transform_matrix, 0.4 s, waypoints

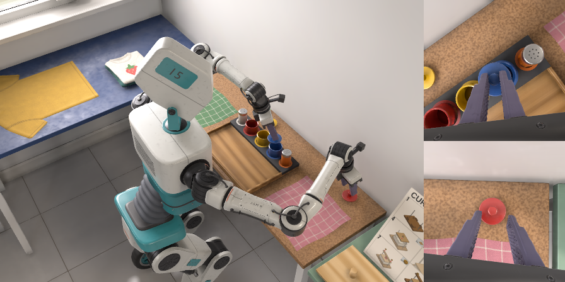R 586 -403 77, 34 -2 -94, -7 -100 0, 44. L 484 -52 118, 31 -14 -94, -41 -91 0, 18. Base. Camera -419 -1141 1512, 34 61 -71, 86 -51 -3
right matrix: 0.938 -0.074 0.339 0.586 -0.070 -0.997 -0.024 -0.403 0.340 -0.002 -0.940 0.077; gripper: 0.044
left matrix: 0.854 -0.414 0.314 0.484 -0.390 -0.910 -0.139 -0.052 0.344 -0.004 -0.939 0.118; gripper: 0.018
base: 0.000 0.000 0.000

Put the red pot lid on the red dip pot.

right matrix: 0.938 -0.073 0.340 0.586 -0.069 -0.997 -0.024 -0.403 0.341 -0.001 -0.940 0.078
left matrix: 0.848 -0.428 0.311 0.480 -0.403 -0.904 -0.144 -0.068 0.343 -0.003 -0.939 0.111; gripper: 0.000
